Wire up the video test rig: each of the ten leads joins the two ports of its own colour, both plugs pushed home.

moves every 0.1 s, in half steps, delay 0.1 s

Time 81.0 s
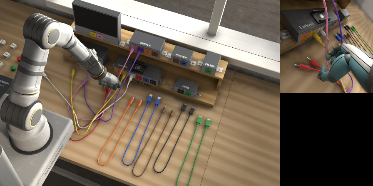C556 R478831481482597514596521483011t514523590i514557592m505536562e435712447

R506522518500496500500
R508532523500494500500
R508536521500494500500
R505536514
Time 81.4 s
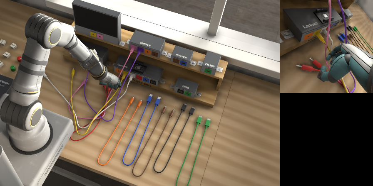C556 R479834484481597514597521485011t514523590i514557592m505536562e436715450

R503534506
R502530502i500499500
R500526500
R500520498
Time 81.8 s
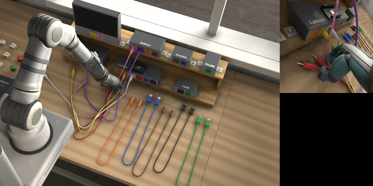C556 R480840485482597514597520487011t514523590i514556591m505536562e435720455

Rt500502500i500498501
Rt501505500i500497501
Ri500497501
Ri500497502
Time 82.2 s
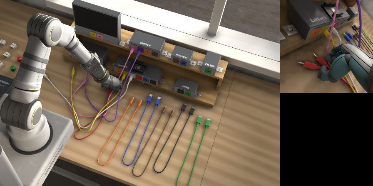C556 R480841486482597514597520486006t515525590i515553590m505536562e434721457

Rt500502500i500497502
Rt500502500
Ri500497502
Rt500503500
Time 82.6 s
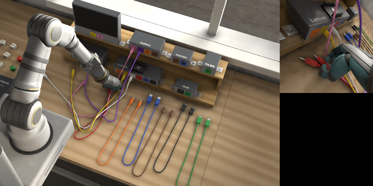C556 R480841486482597514597520486002t515528590i516549590m505536562e434721457

Rt499499500i499502502
Rt500504498i500499500m500501499
Ri500498500m500501498
R496510498t500504498
